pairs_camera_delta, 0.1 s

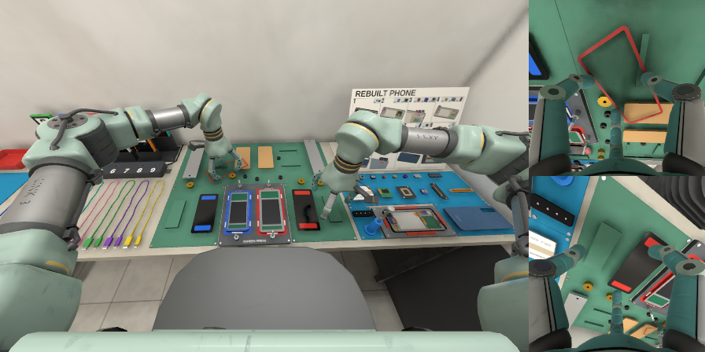R 195 74 534, 0 67 74, -100 3 -2, 99, tips 0 -58 147, 50 29 146, -50 29 147. L -151 -27 682, 8 69 72, -52 -59 62, 74, tips 0 47 147, 37 -24 147, -37 -24 147. Base. Head 0 48. Camera 517, 0 -67 -75

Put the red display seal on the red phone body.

R: position x=+0 y=+0 z=+0 grip=+1 thumb thumb_x=+0 thumb_y=+0 thumb_z=+0 index index_x=+0 index_y=+0 index_z=+0 middle middle_x=+0 middle_y=+0 middle_z=+0 | L: position x=+0 y=-7 z=-8 rotation rx=-0.1 ry=+0.1 rz=-0.1 grip=-15 thumb thumb_x=+0 thumb_y=-5 thumb_z=+0 index index_x=-1 index_y=+3 index_z=+0 middle middle_x=+1 middle_y=+3 middle_z=+0 | base forward=+0 left=+0 turn_left=+0.0
